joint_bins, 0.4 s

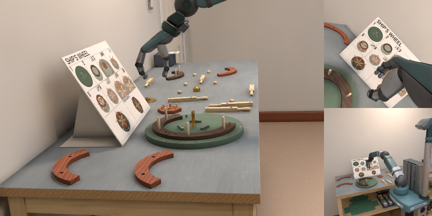R joints 89 50 57 36 0, 88 -748 173, 0 0 -100, 2 -100 0, 46, tips 15 16 124, 24 77 126, 7 77 125. Torso joints 597. Base. Camera 1455 -591 417, -96 -10 -25, -8 99 -7

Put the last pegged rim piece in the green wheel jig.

128 128 128 128 128 122 128 128 128 128 128 128 128 128 128 128 81 128 128
